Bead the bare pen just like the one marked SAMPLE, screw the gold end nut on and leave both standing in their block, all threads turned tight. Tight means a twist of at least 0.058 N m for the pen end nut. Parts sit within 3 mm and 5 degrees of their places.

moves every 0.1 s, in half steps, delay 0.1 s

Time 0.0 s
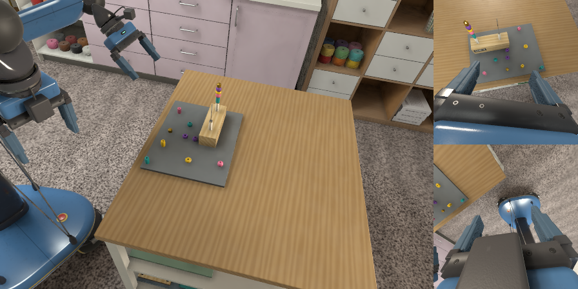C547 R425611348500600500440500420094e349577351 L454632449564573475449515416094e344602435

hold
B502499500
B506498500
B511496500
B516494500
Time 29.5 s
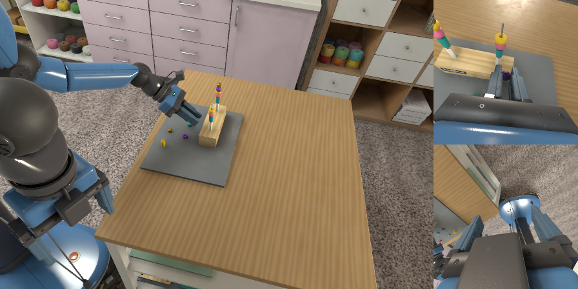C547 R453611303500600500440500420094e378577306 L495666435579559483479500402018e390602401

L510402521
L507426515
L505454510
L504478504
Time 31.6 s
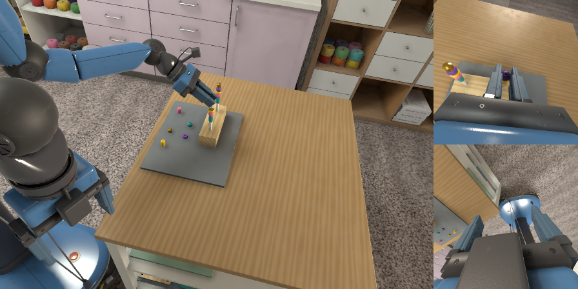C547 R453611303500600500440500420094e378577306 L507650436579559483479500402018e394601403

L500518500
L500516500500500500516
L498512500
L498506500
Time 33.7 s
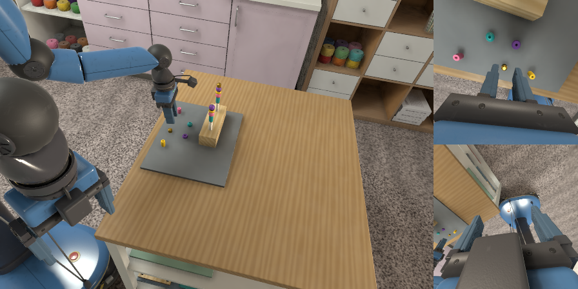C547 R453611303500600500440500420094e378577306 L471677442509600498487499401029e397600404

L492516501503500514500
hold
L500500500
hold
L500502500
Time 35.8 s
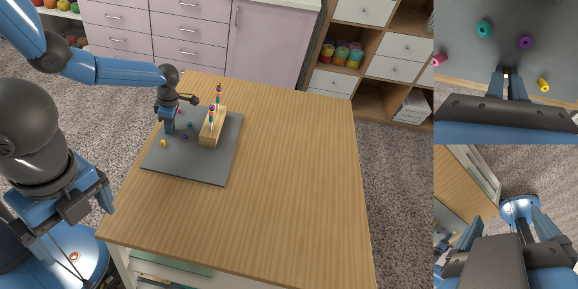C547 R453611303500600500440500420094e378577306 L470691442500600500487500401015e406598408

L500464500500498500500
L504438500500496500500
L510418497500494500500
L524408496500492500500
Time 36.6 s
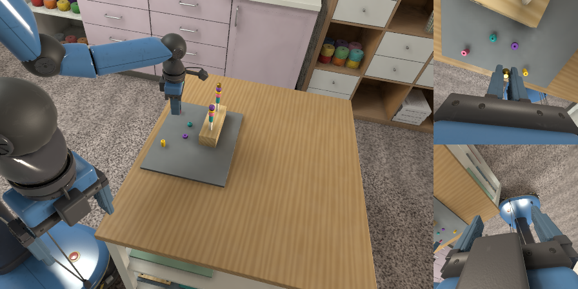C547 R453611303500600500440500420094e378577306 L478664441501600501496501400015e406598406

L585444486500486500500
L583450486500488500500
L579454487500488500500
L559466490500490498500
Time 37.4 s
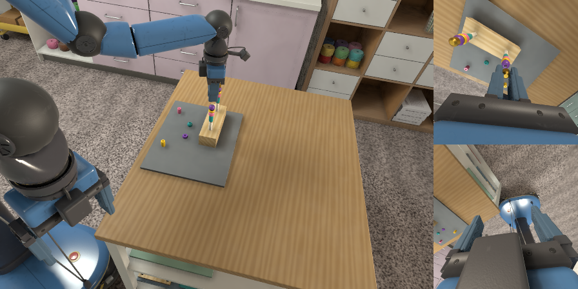C547 R453611303500600500440500420094e378577306 L505647436500600500511500401015e430586411

hold
L500506502
L500514502
L498518500
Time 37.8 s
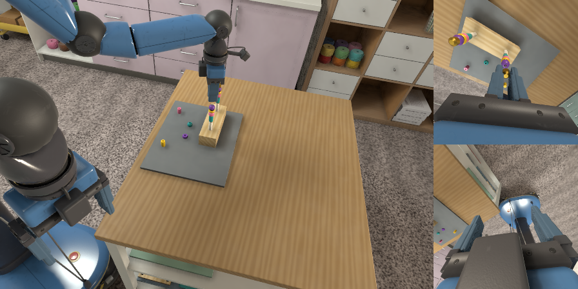C547 R453611303500600500440500420094e378577306 L505647436500600500511500401015e430586411

L498518500
L498516500
L500514500
L500512500
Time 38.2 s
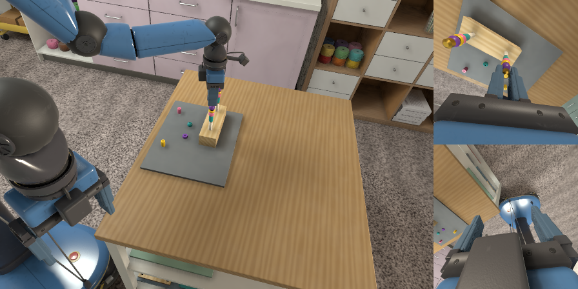C547 R453611303500600500440500420094e378577306 L505651436500600500511500401015e430586411

L500510500500506500500
L500506500500542500500
L500502500500582500500
L498502500500600500500
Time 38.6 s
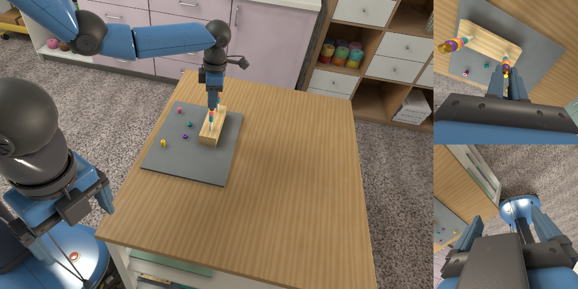C547 R453611303500600500440500420094e378577306 L505653436500600500497500400015e430586411

L500502500500604500500
L500502500500602500500
L500502500500602500500
L498502500500602500500
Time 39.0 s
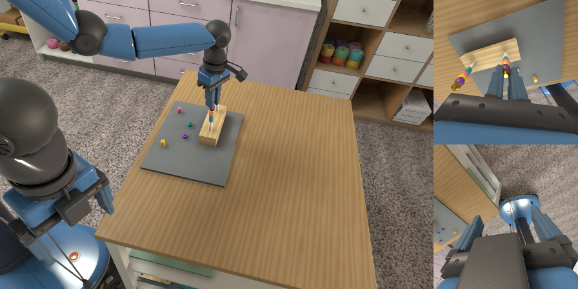C547 R453611303500600500440500420094e378577306 L505653436500600500422500437015e430586411

L498502500500602500500
L500502500500604500500
L500502500500602500500
L500502500500602500500
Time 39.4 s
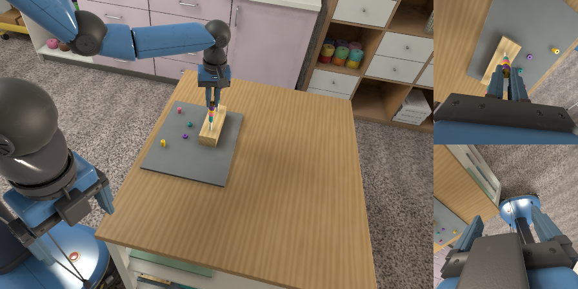C547 R453611303500600500440500420094e378577306 L505653436500600500400500501015e430586411

L498502500500602500500
L498502500500602500500
L500502500500602500500
L500502500500604500500
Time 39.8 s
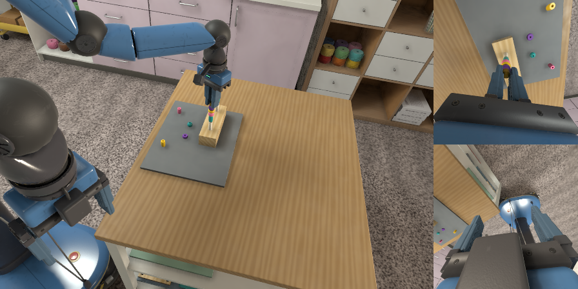C547 R453611303500600500440500420094e378577306 L505653436500600500429500571015e430586411

L498502500500604500500
L498502500502602500500
L500502500502602500500
L500502500500602500500
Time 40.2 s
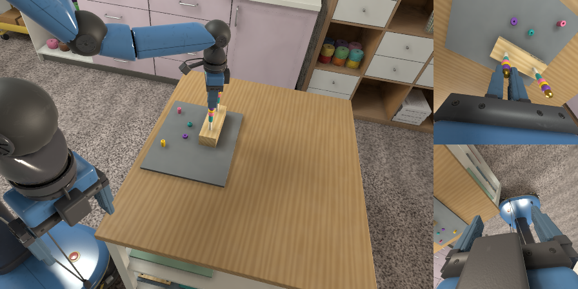C547 R453611303500600500440500420094e378577306 L505653436500600500500500600015e430586411

L500502500500602500500
L498502500500602500500
L498502500500602500500
L500502500500602500500
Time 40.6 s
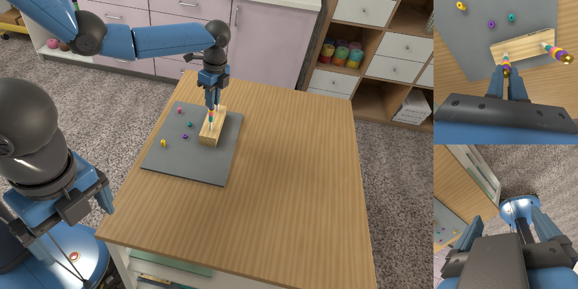C547 R453611303500600500440500420094e378577306 L505653436500600500570500571015e430586411

L500502500500604500500
L500502500502604500500
L500502500502602500500
L500502500500602500500
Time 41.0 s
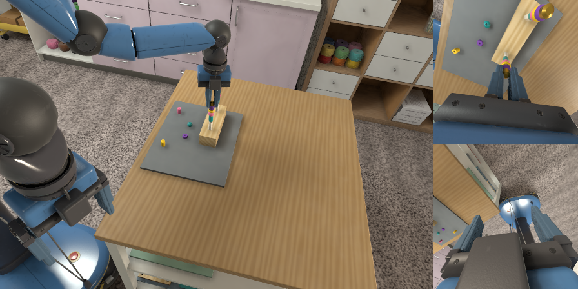C547 R453611303500600500440500420094e378577306 L505653436500600500600500491015e430586411

L500502502500602500500
L500502502500602500500
L500502500500596500500
L500502500500560500500
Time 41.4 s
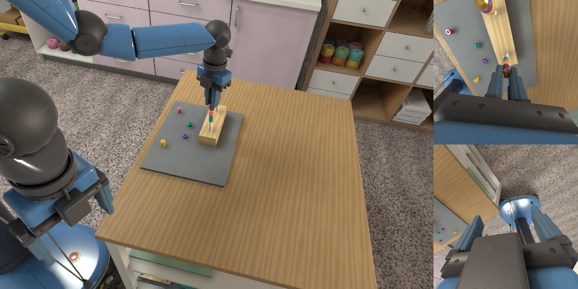C547 R453611303500600500440500420094e378577306 L505653436500600500572500430015e430586411

L500502500500520500500
hold
hold
L500502500500500500510
L500502500500500500508
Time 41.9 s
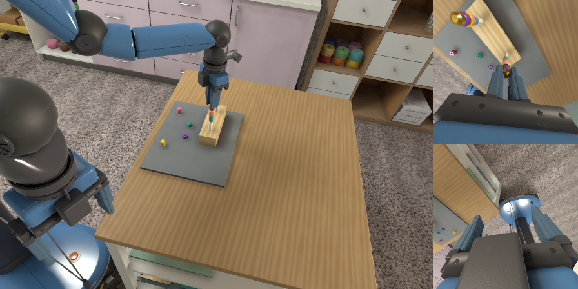C547 R453611303500600500440500420094e378577306 L505653436500600500550500414014e430586411

hold
L500502500500498500500
L500500500500476500500
L498498500500434500500
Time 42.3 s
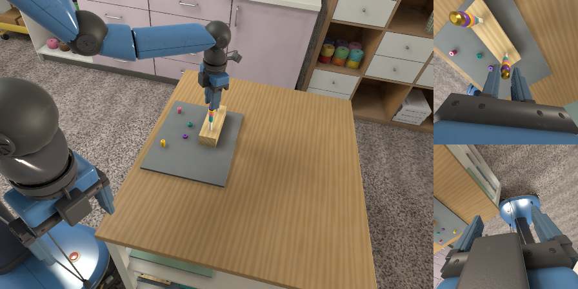C547 R453611303500600500440500420094e378577306 L505653436500600500552500415023e430586411

L500498500500406500500
L500498500500398500500
L500498500500398500500
L500500500500398500500
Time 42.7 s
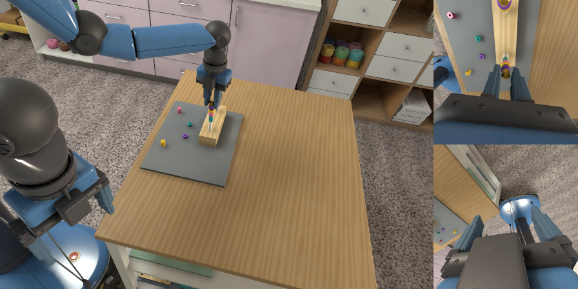C547 R453611303500600500440500420094e378577306 L505653436500600500595500468022e430586411

L500500500500396500500
L500498500500396500500
L498498500500398500500
L498500500500398500500
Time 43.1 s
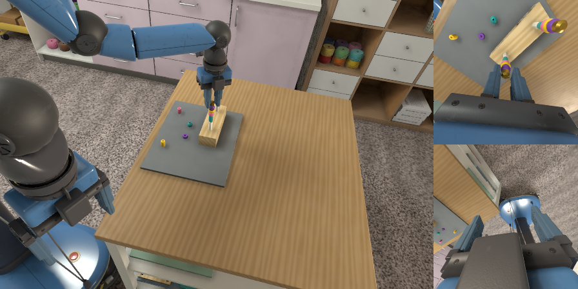C547 R453611303500600500440500420094e378577306 L505653436500600500590500544022e430586411

L500500500500398500500
L500498500500398500500
L500498500500398500500
L498500500500398500500
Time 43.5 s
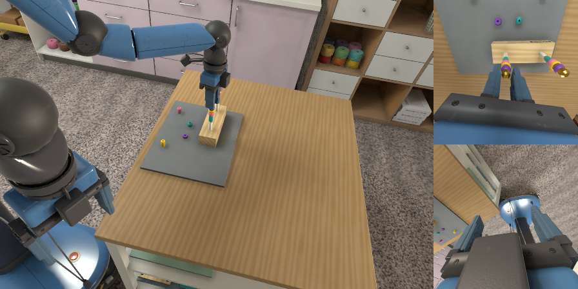C547 R453611303500600500440500420094e378577306 L505653436500600500523500597022e430586411

L500500500498398500500
L500500500498396500500
L500498500500396500500
L500498500500398500500
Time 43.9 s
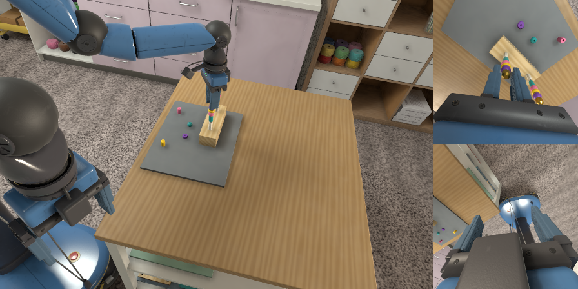C547 R453611303500600500440500420094e378577306 L505653436500600500456500590022e430585411

L500498500500398500500
L498500500500398500500
L498500500500398500500
L500500500500398500500
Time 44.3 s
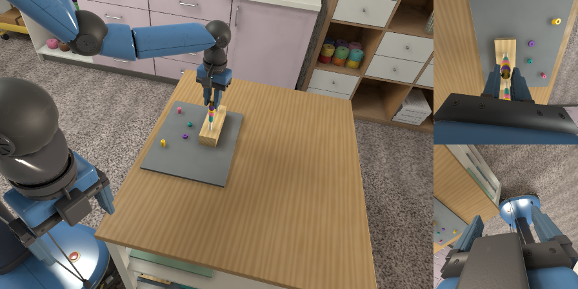C547 R453611303500600500440500420094e378577306 L505653436500600500406500533022e430586411

L500498500500396500500
L500498500500396500500
L500500500500398500500
L500500500500398500500
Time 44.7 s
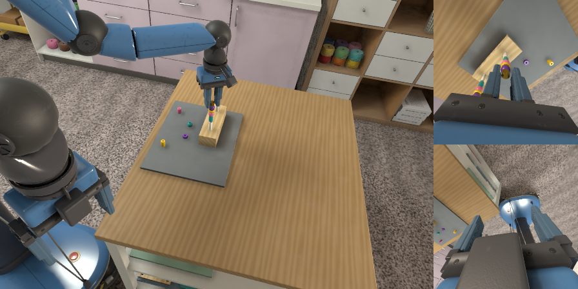C547 R453611303500600500440500420094e378577306 L505653437500600500414500448022e430585411

L500498500500398500500
L498498500500398500500
L498498500500398500500
L500500500500398500500
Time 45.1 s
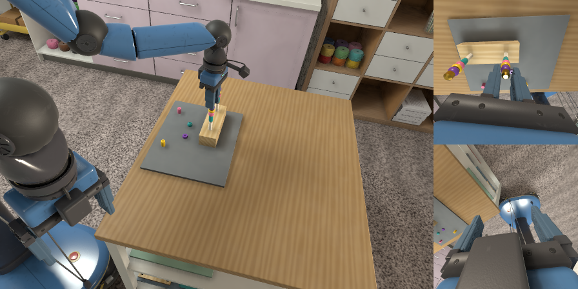C547 R453611303500600500440500420094e378577306 L505653437500600500466500406022e430585411

L500500500500420500500
L500500500500462500500
hold
hold
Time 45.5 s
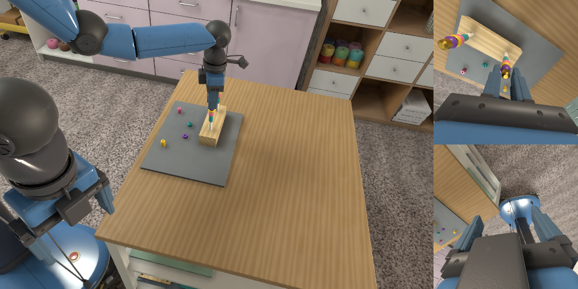C547 R453611303500600500440500420094e378577306 L505653437500600500512500401022e430585411

L500498500500500500488
hold
hold
hold
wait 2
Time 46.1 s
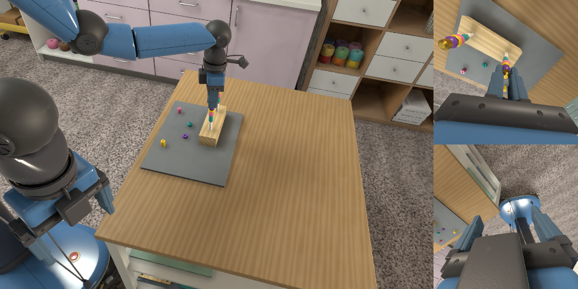C547 R453611303500600500440500420094e378577306 L505653437500600500512500401014e430585411

L498500500500524500500
L498500500500566500500
L498500500500594500500
L500500500500602500500
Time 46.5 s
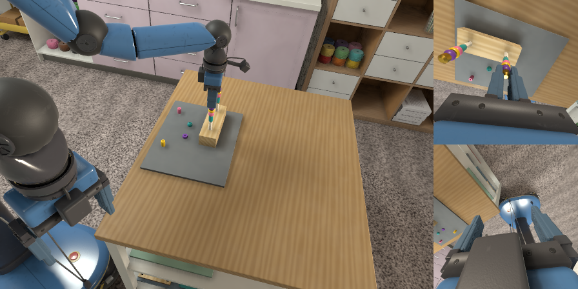C547 R453611303500600500440500420094e378577306 L505653437500600500479500402014e430585411

L500500500500602500500
L500500500500602500500
L500500500500602500500
L498500500500602500500
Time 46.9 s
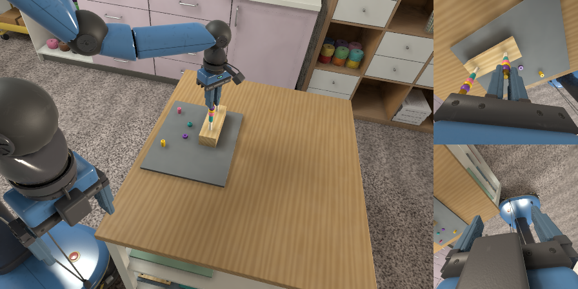C547 R453611303500600500440500420094e378577306 L505653437500600500416500445014e430585411

L498500500500602500500
L500500500500602500500
L500500500500602500500
L500500500500602500500
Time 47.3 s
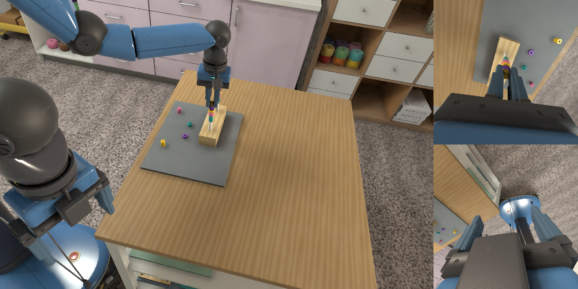C547 R453611303500600500440500420094e378577306 L505653437500600500402500519014e430586411

L500500500500604500500
L500500500500604500500
L498500500500602500500
L498500500500602500500
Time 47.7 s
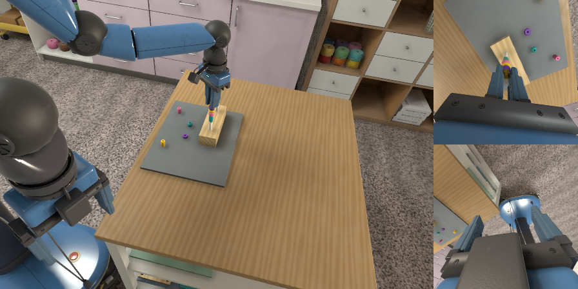C547 R453611303500600500440500420094e378577306 L505653437500600500445500583014e430586411

L500500500500602500500
L500500500500602502500
L500500500500602500500
L500500500500604500500
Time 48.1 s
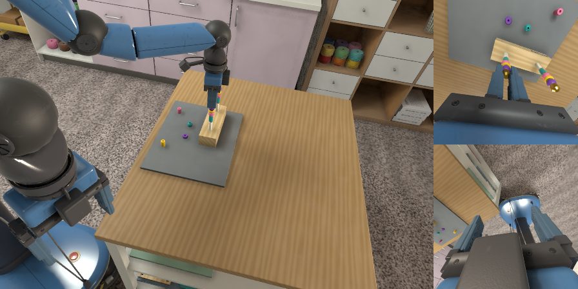C547 R453611303500600500440500420094e378577306 L505653437500600500519500598014e430585411

L500500500500604500500
L500500500500602500500
L500500500500602500500
L500500500500602500500
